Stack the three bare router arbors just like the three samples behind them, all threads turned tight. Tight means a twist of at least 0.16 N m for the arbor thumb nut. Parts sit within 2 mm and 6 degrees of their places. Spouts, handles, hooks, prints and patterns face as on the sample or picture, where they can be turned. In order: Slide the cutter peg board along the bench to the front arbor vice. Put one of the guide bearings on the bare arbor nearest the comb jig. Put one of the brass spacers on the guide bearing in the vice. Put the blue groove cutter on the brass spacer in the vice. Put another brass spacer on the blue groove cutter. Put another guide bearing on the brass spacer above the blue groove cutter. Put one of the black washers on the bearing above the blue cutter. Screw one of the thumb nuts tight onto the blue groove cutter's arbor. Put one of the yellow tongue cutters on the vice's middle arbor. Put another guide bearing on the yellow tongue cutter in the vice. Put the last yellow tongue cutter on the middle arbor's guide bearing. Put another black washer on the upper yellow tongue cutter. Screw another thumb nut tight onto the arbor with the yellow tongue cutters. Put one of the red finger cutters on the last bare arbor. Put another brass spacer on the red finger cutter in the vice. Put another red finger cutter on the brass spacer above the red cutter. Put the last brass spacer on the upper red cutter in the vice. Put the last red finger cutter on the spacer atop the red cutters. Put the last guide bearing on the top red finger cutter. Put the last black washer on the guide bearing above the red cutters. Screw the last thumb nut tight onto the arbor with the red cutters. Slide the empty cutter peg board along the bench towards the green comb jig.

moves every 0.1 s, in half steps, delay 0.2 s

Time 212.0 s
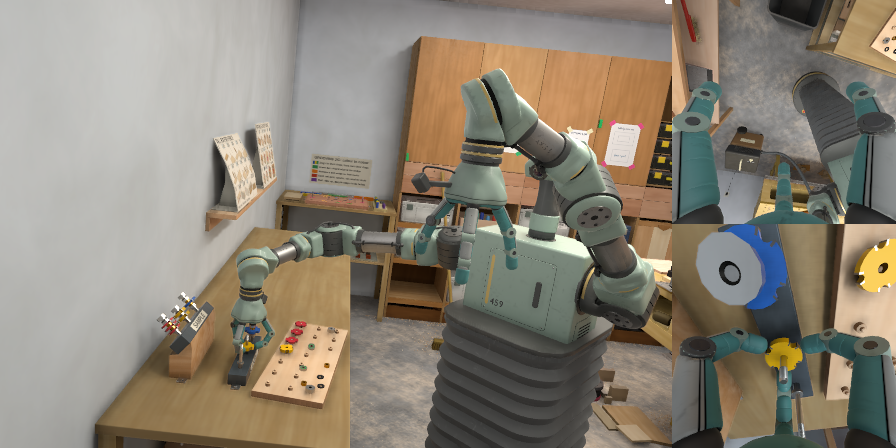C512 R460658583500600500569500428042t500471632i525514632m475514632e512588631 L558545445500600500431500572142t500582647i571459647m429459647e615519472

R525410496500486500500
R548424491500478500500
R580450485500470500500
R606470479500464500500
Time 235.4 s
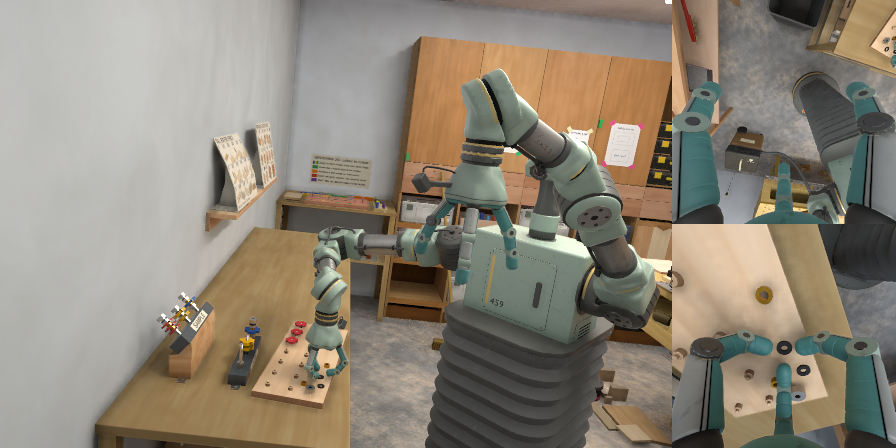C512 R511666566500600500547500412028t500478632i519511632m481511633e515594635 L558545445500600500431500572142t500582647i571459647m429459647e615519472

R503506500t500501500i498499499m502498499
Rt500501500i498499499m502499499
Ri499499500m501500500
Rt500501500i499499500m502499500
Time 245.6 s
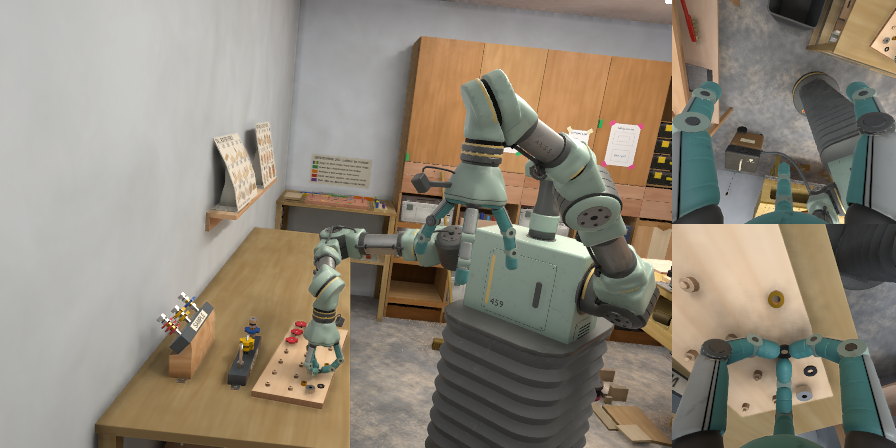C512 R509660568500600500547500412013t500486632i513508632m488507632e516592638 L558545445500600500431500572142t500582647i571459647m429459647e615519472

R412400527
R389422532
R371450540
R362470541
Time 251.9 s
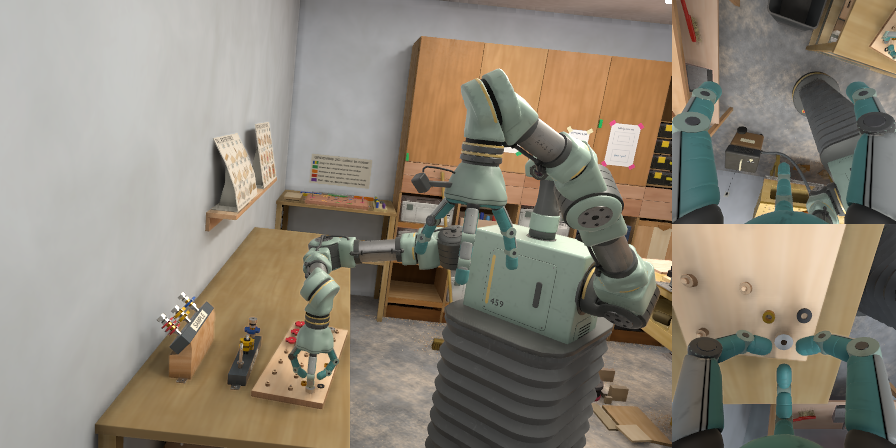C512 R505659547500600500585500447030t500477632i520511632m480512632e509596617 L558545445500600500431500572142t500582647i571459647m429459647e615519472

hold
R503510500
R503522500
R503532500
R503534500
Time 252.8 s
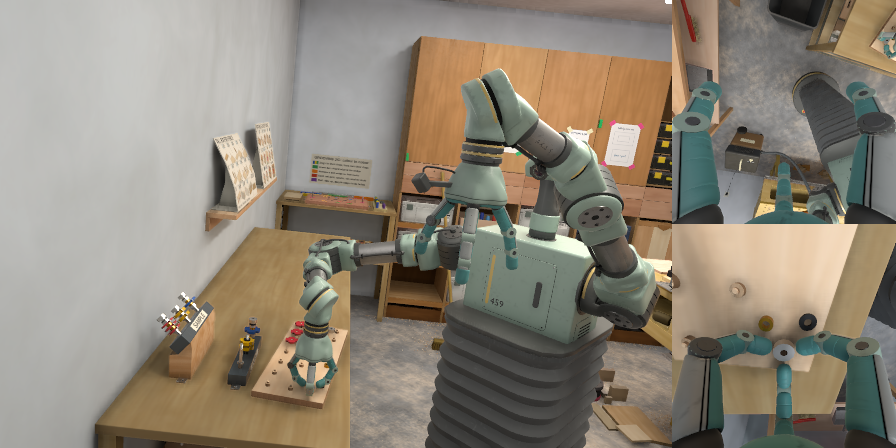C512 R505665547500600500585500447030t500477632i520511632m480512632e510600617 L558545445500600500431500572142t500582647i571459647m429459647e615519472

hold
hold
Rt500505500i497498500m503498500
Rt500506500i496498500m504498500
Ri496498500
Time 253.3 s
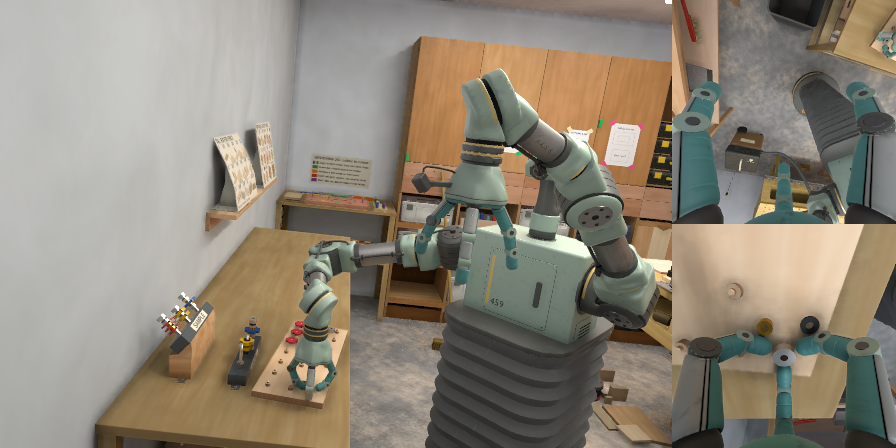C512 R505667546500600500585500447030t500477632i520511632m480512632e510600616 L558545445500600500431500572142t500582647i571459647m429459647e615519472

Rt500504500i496498500m504498500
Rt500498500i500499500m504498500
Rt500500499i498498499m502499499
Rt500504496i493496495m506496495
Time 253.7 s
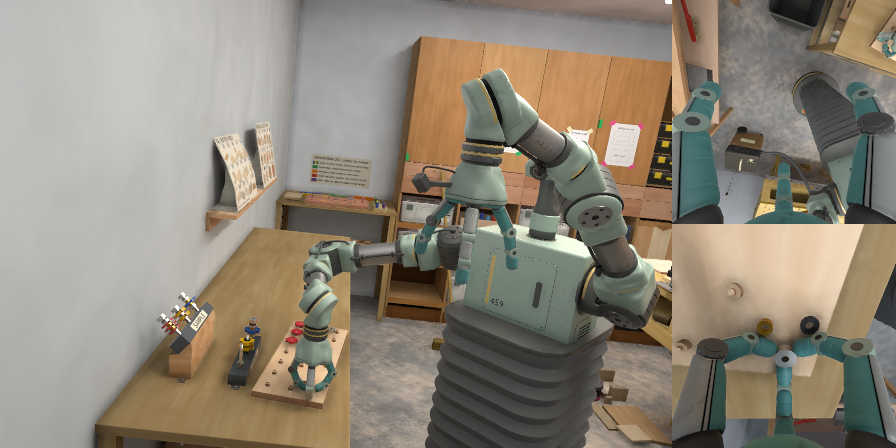C512 R505666546500600500585500447021t500482633i516510633m484509633e510600616 L558545445500600500431500572142t500582647i571459647m429459647e615519472

Rt500507496i490495494m507496494
R503496503t500505497i492497495m506497496
R503486503i492496495m507497496
R503474503499498501500t500505498
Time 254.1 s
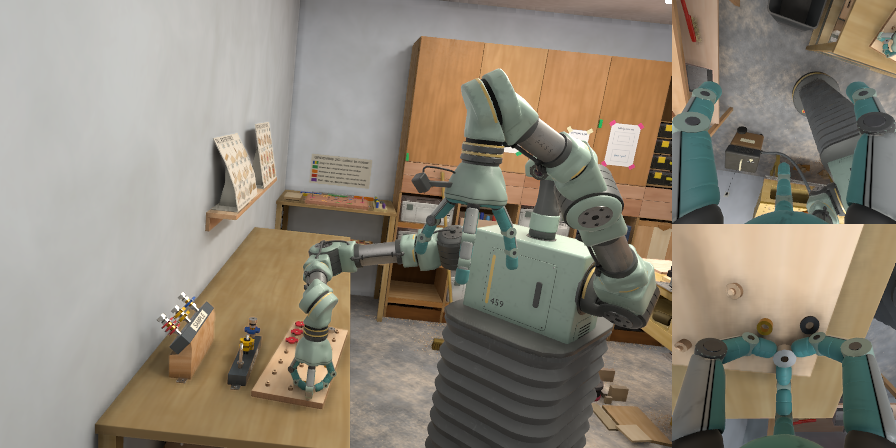C512 R505667546500600500585500447019t500483631i515509632m485508631e510600616 L558545445500600500431500572142t500582647i571459647m429459647e615519472

R501450501499492501500
R499428501500484500500
R489410509500472500500
R478406518500462500500
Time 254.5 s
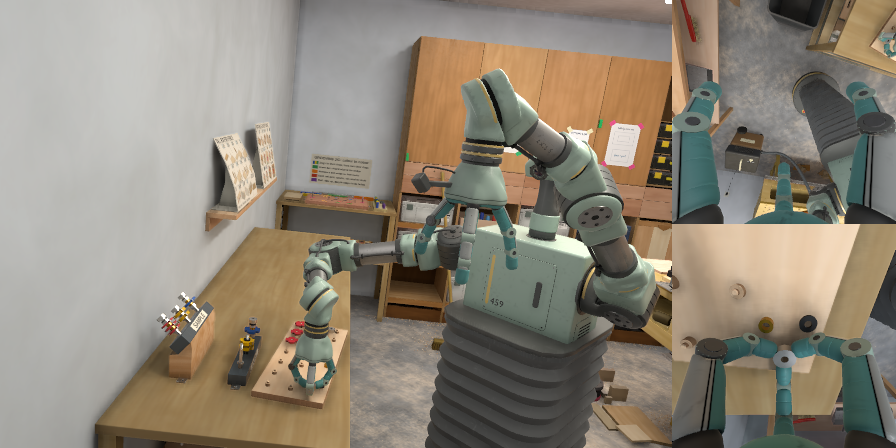C512 R505663547500600500586500449019t500483632i515509632m485508631e509597617 L558545445500600500431500572142t500582647i571459647m429459647e615519472

R462414531500454500500
R449426543500452500500
R438440552500450500500
R430454558501450501500
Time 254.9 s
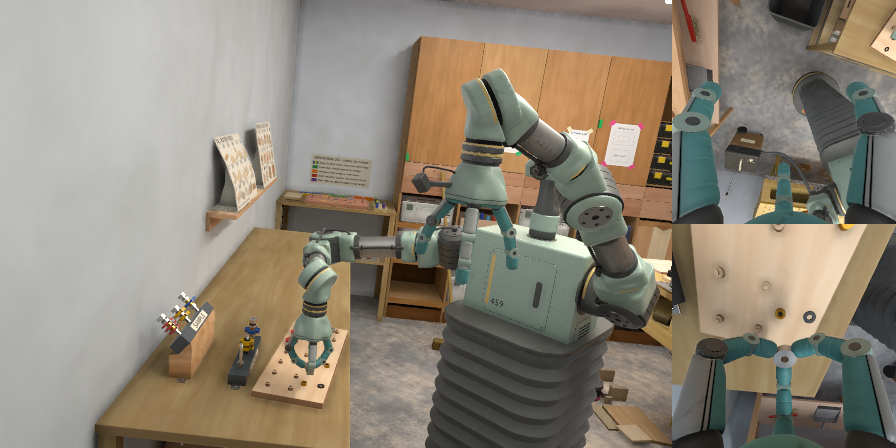C512 R501649550500600500594500467019t500483632i515509632m485508631e509589621 L558545445500600500431500572142t500582647i571459647m429459647e615519472

R424466561501450501500
R420476563501450501500
R419484564500450500500t500505497i492495495m507496496
R420490566500450500500
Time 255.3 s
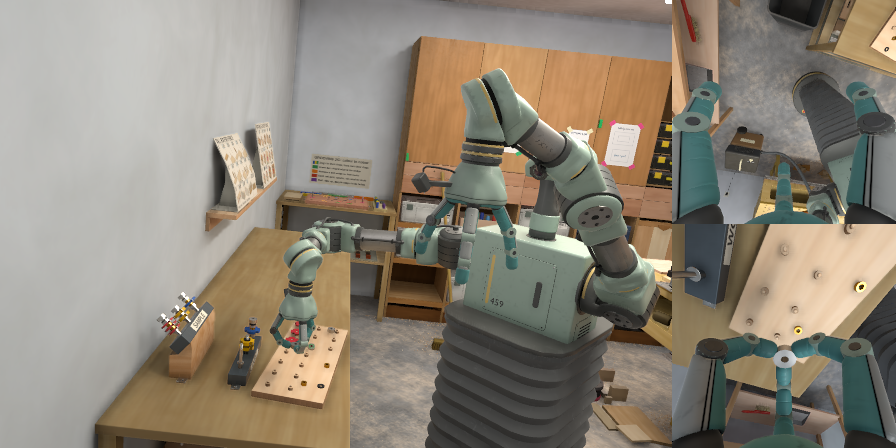C512 R489642560500600500600500496019t500483632i515509632m485508631e510584627 L558545445500600500431500572142t500582647i571459647m429459647e615519472

R420492566500450500500
R420494566501450501500
R419494564500450503500i491495494m508496495
R420496563500450503500i493496495m507497496
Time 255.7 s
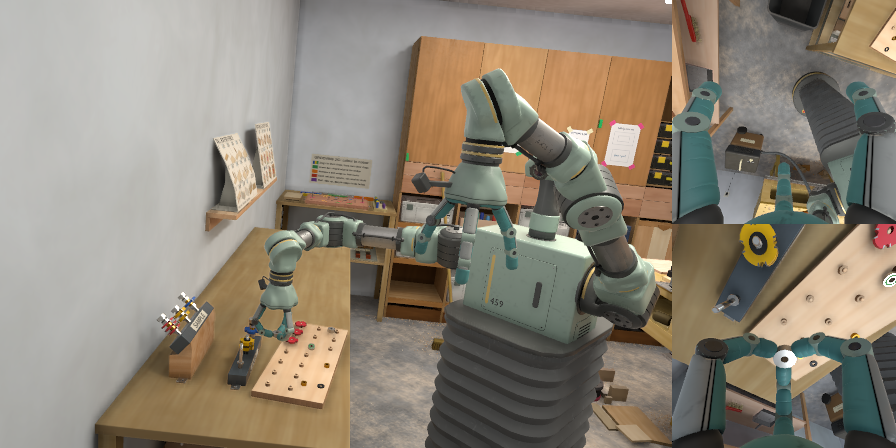C512 R477641569501600500598499519019t500483632i515509632m485508631e512581631 L558545445500600500431500572142t500582647i571459647m429459647e615519472

R426504560500452500500
R432510555500454500500
R451522540501464501500
R473530524500466503500
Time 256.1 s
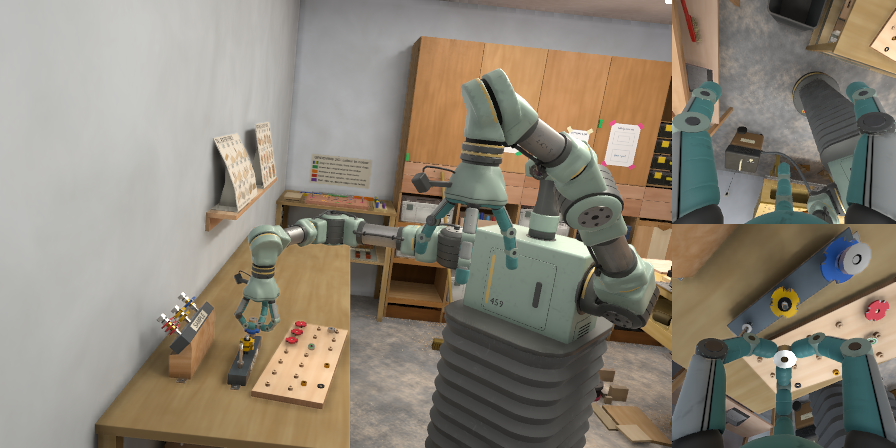C512 R465642579500600500590500544019t500483632i515509631m485508631e512581632 L558545445500600500431500572142t500582647i571459647m429459647e615519472

R491524510500442503500
R499514504500408500500
R501502501500378500500
R503498500500364500500i492495495m507496496
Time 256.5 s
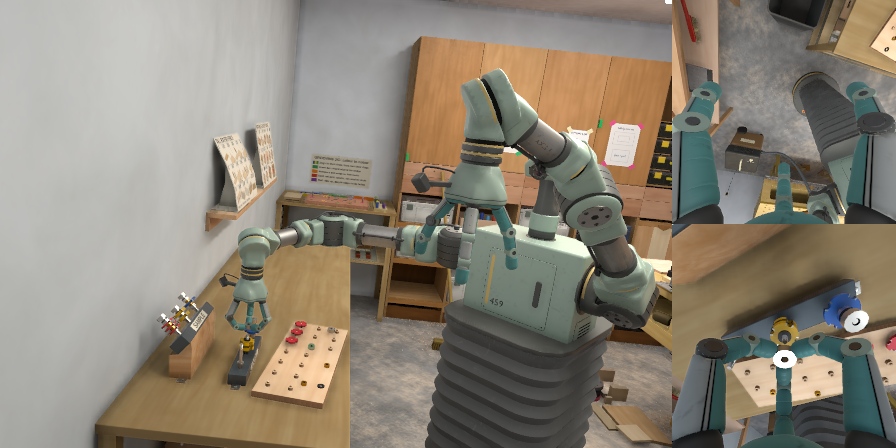C512 R460646583500600500577500564019t500483632i515509631m485508631e512581631 L558545445500600500431500572142t500582647i571459647m429459647e615519472

R504496498500360500500t500506496i491494494m508495495
R503496500500358500500t500507496i490494493m509495494
R504496501500358500500i489494493m510494494
R504496501500356500500t500507496
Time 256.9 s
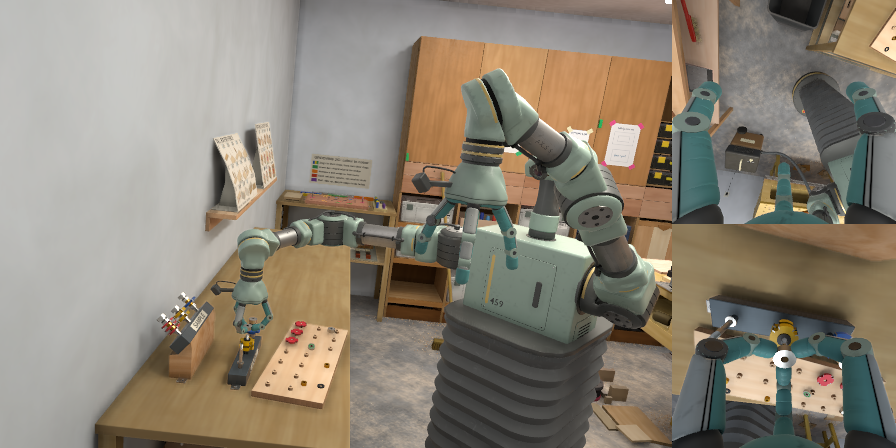C512 R460646583500600500517500599018t500483631i515508631m485508631e512580631 L558545445500600500431500572142t500582647i571459647m429459647e615519472

R506496500500356500500
R503496500500356500500
R503496500500358500500
R503496500500358500500
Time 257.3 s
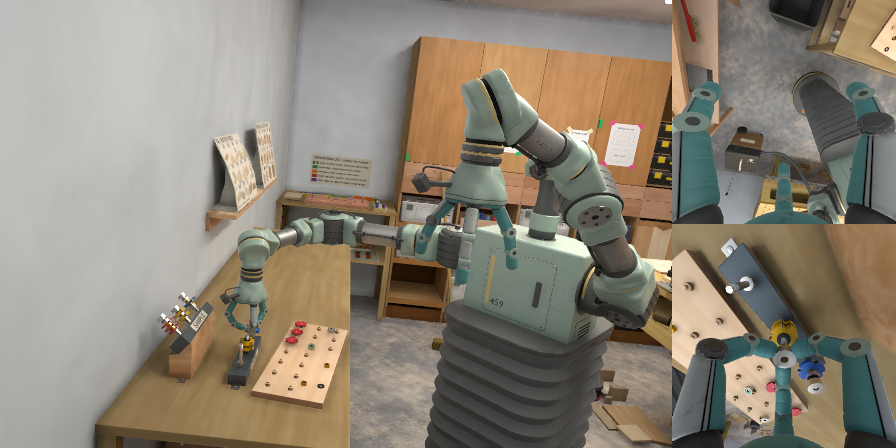C512 R460646583500600500436500577018t500483631i515508631m485508631e512579631 L558545445500600500431500572142t500582647i571459647m429459647e615519472

R503496500500358500500e494488492
R504496498500364500500
R503496500500398500500
hold
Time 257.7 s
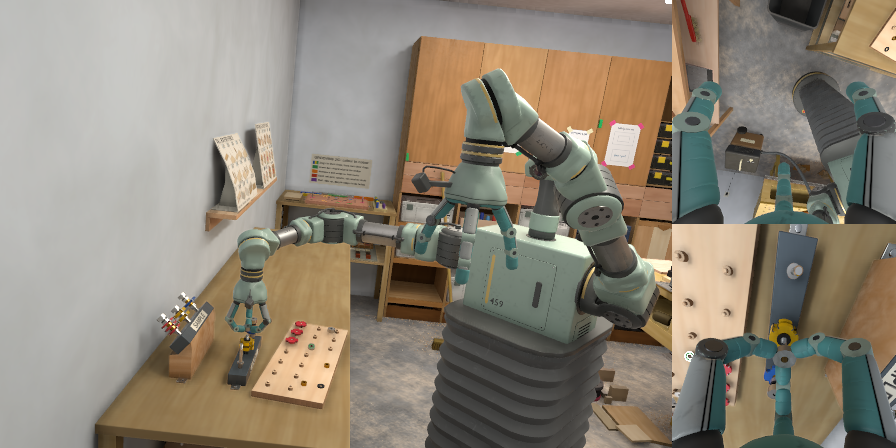C512 R460646583500600500402500521018t500483631i515509631m485508631e511578631 L558545445500600500431500572142t500582647i571459647m429459647e615519472

R504496501500474500500
Rt500504497i493495496m507498496
hold
R503496500
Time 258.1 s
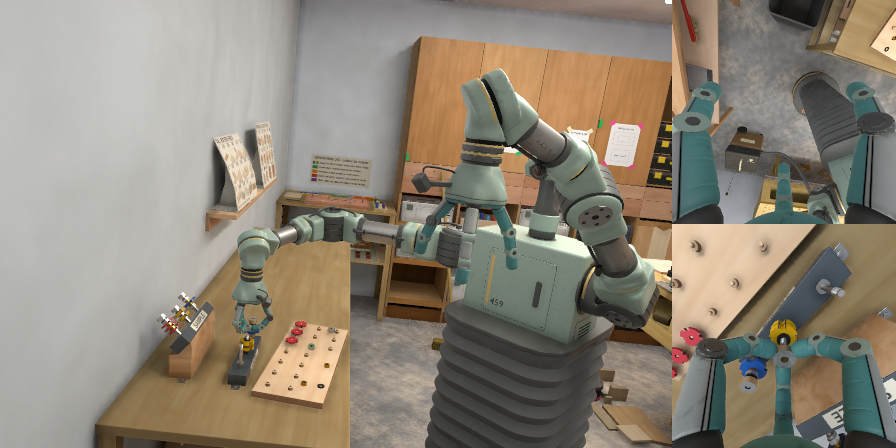C512 R460646583500600500401500486018t500483631i515509631m485508631e511577631 L558545445500600500431500572142t500582647i571459647m429459647e615519472

hold
R503500500
R504506501
R504510501
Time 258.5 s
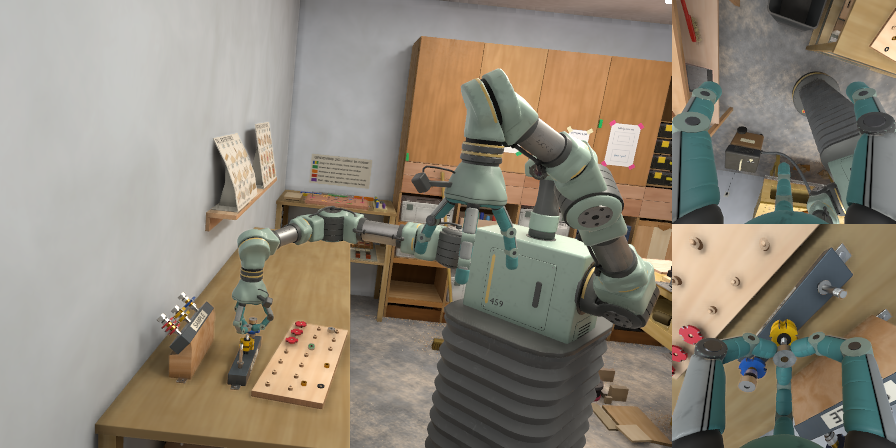C512 R460646583500600500401500486019t500483631i516508632m485508631e511577631 L558545445500600500431500572142t500582647i571459647m429459647e615519472

R504512501
R504510501
R506512500
R506512500
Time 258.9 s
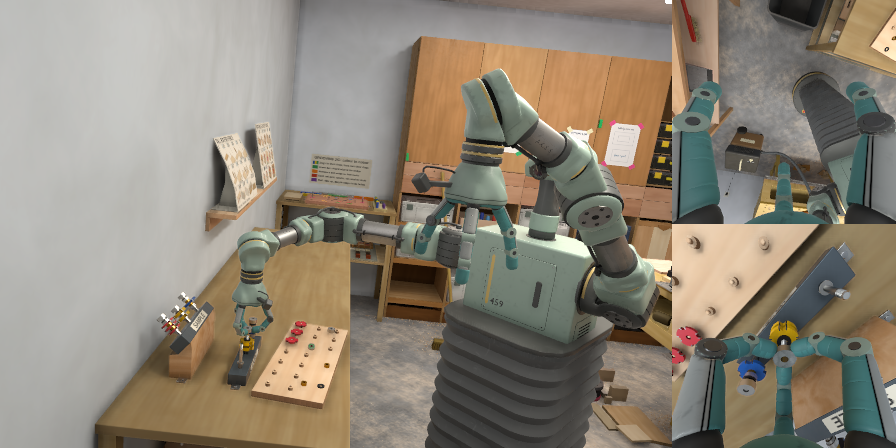C512 R460649583500600500401500486019t500483631i516508632m485508631e511578631 L558545445500600500431500572142t500582647i571459647m429459647e615519472

R504512498
R503510500
R503510500
hold
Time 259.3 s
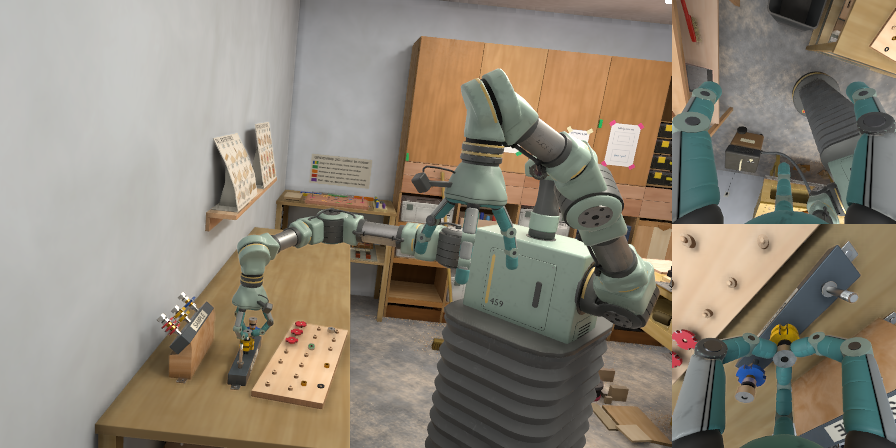C512 R460651583500600500401500486019t500483631i516508632m485508631e511579631 L558545445500600500431500572142t500582647i571459647m429459647e615519472

R503496500t500506498i491496495m507495496
Rt500506498i490495494m509495495
hold
Rm509495494
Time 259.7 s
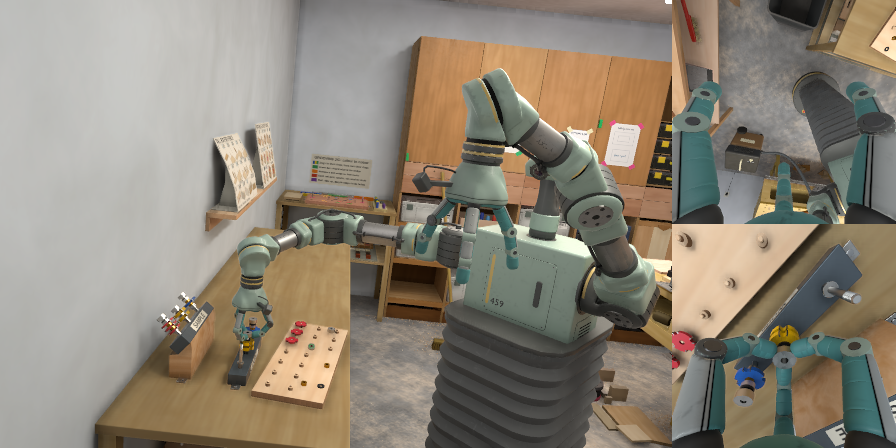C512 R460651583500600500401500486018t500483631i515508631m485508631e511579630 L558545445500600500431500572142t500582647i571459647m429459647e615519472

Rt500507496
hold
hold
R503498500500528500500t500510494i486493490m514492490
R503498500500572500500t500511493i484492489m515491489
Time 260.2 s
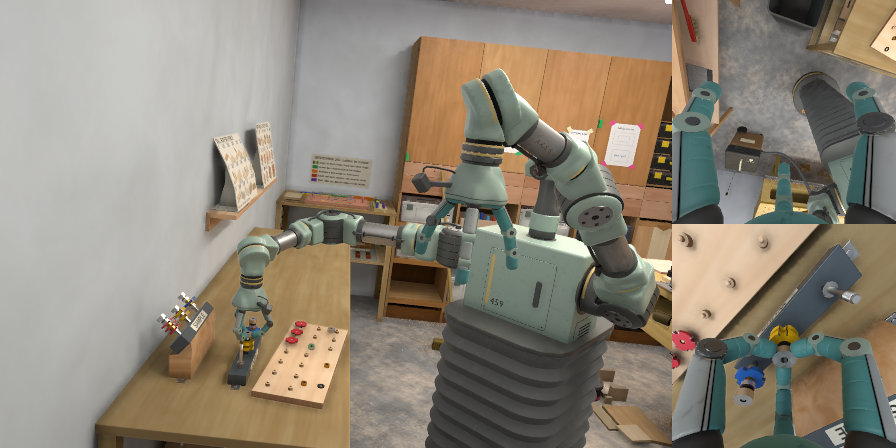C512 R460651583500600500401500486018t500483631i515508631m485508631e511579630 L558545445500600500431500572142t500582647i571459647m429459647e615519472

R503496500500614500500
R503496500500640500500t500511493i484492489
R503496500500650500500
R503496500500654500500t500513492i483491487m517490487
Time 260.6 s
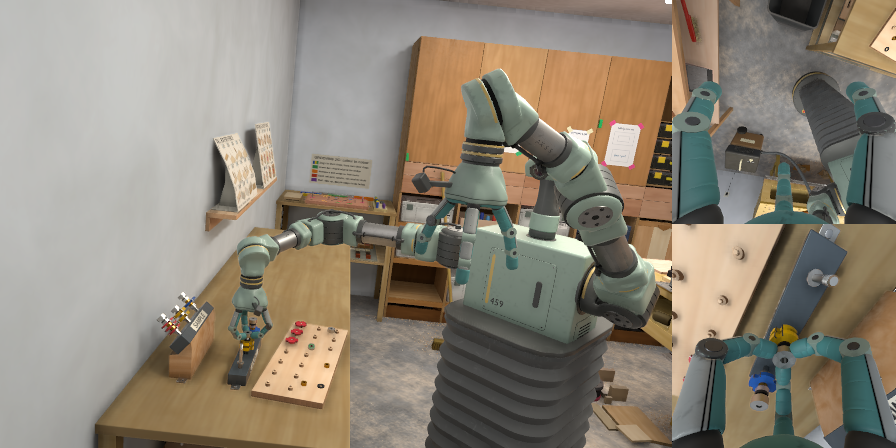C512 R460651583500600500405500532017t500483631i515507631m485508631e511580630 L558545445500600500431500572142t500582647i571459647m429459647e615519472

R503496500501654501500
R503496500501654501500
R503496500500654503500i483492487
R503496500499654501500
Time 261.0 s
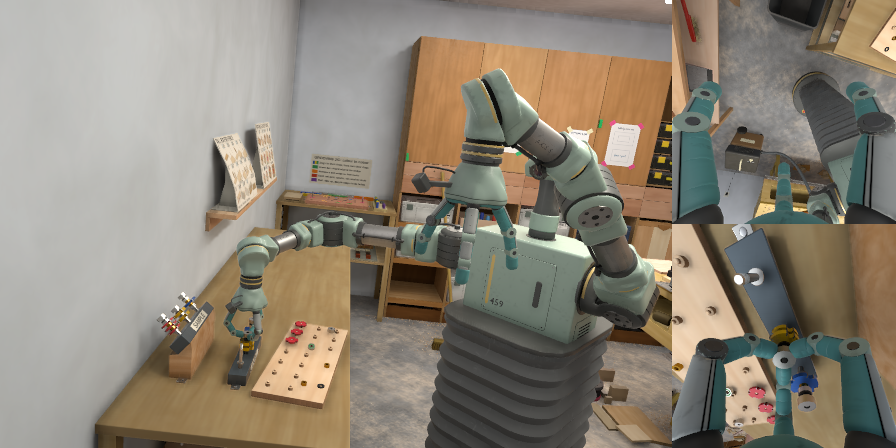C512 R460651583500600500459500591017t500484631i515507631m486508631e511581630 L558545445500600500431500572142t500582647i571459647m429459647e615519472

R503496500499654501500
R503496500500654500500
R503496500500654500500
R503496500500654500500
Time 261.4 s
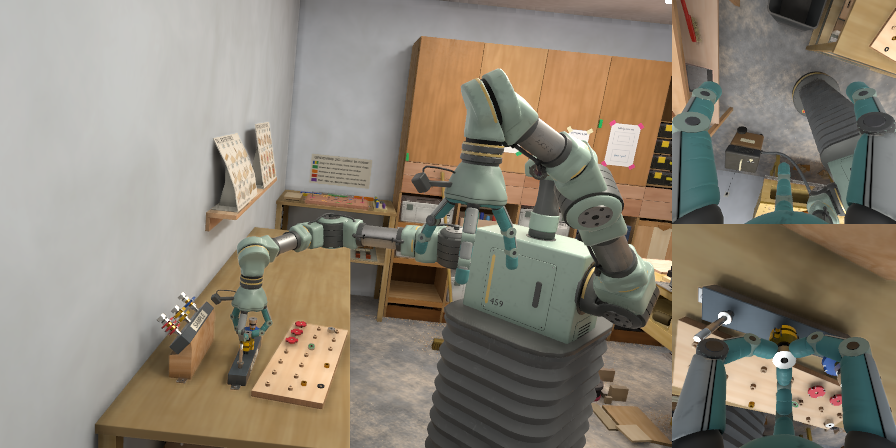C512 R460651583500600500548500588017t500484631i515506631m486509631e512583631 L558545445500600500431500572142t500582647i571459647m429459647e615519472

R503496500500654500500i482493487
R503496500500654500500
R504496498500654500500
R504496498501654501500
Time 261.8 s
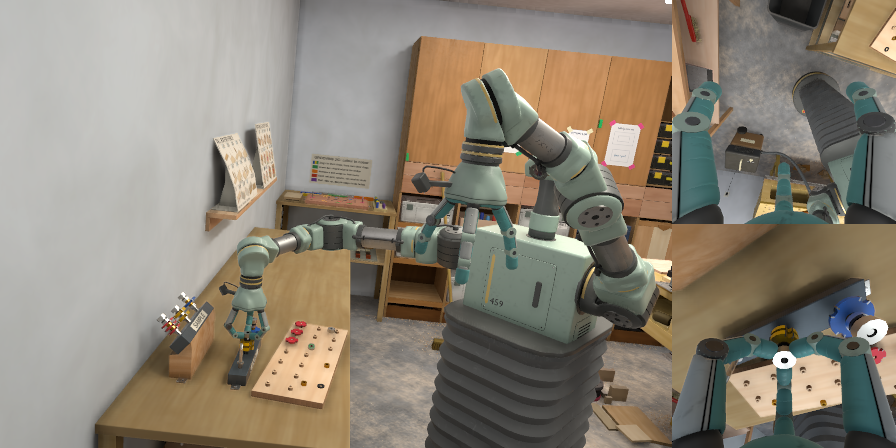C512 R459651583500600500597500525017t500484631i515507631m486509631e512584631 L558545445500600500431500572142t500582647i571459647m429459647e615519472

R504496498501654501500e498506493
R504496498500654500500
R504496498500654500500i482494488m516488487
R504496498500654500500
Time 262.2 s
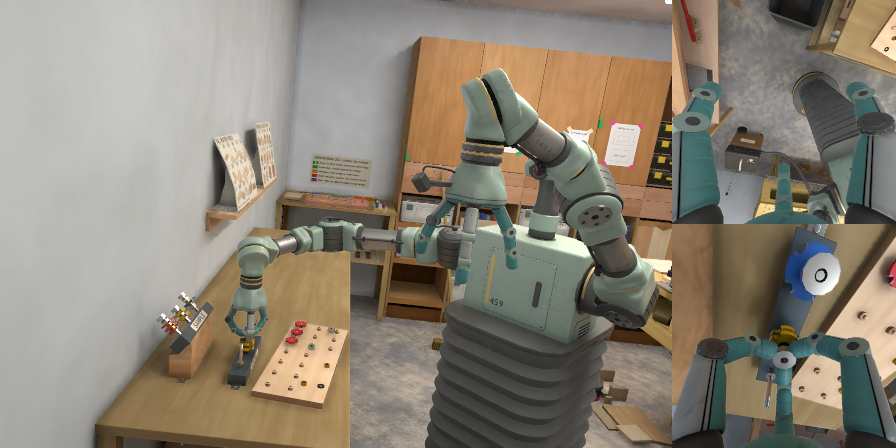C512 R460652583500600500589500455017t500484631i515507631m486509631e512586631 L558545445500600500431500572142t500582647i571459647m429459647e615519472

R504496498500654500500
R504496498499654501500
R503496497499654501500
R503498497500654500500
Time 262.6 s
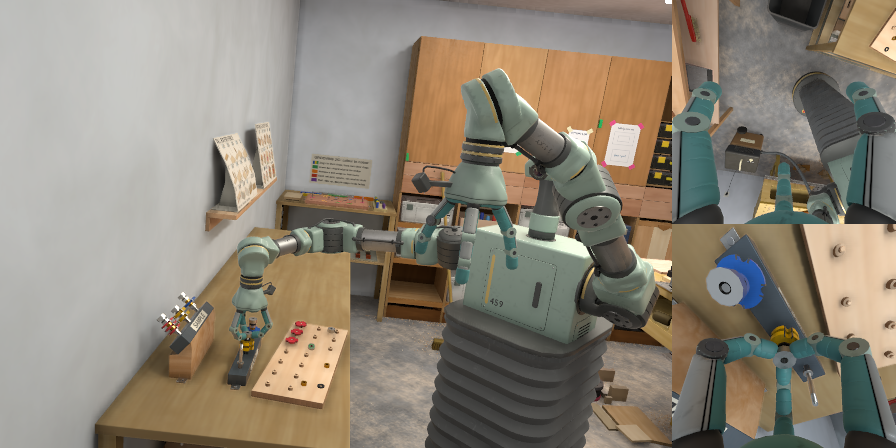C512 R460652583500600500518500402017t500484631i514507631m485508631e512587631 L558545445500600500431500572142t500582647i571459647m429459647e615519472

R503496497500654500500
R501498499500654500500
R501496499500634500500
R501496499500602500500
